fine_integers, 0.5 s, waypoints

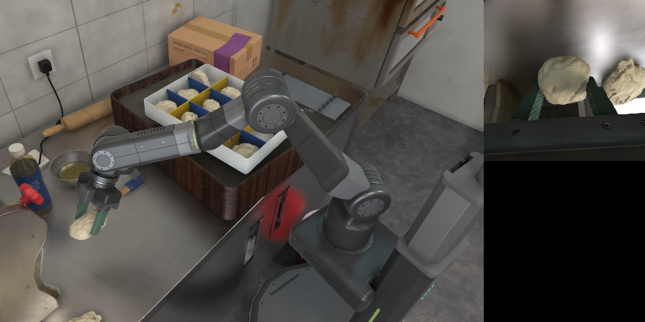R 405 638 938, -10 48 -87, -98 -20 0, 53. Base. Camera -266 757 1766, 53 -48 -69, -61 -79 8
40535,63849,93789,-21365,17454,5629,5332,0,0,0

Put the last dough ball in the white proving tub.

39833,50814,100603,-19787,19680,4503,5258,-1,-5,-2
